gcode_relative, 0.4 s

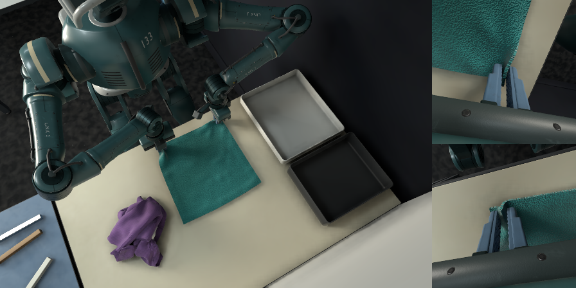R 260 -30 780, 0 0 -100, 1 100 0, 12. L 257 198 782, 0 -1 -100, -100 0 0, 9. Base. Camera 747 -44 1807, -36 17 -92, 47 88 -2

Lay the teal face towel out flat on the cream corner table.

T1 G91 G1 X-0.3 Y-6.4 Z-0.2 A0.5 B-0.2 C0.3 S39.7
T2 G91 G1 X-1.4 Y-1.2 Z0.9 A0.4 B2.4 C-0.3 S41.5
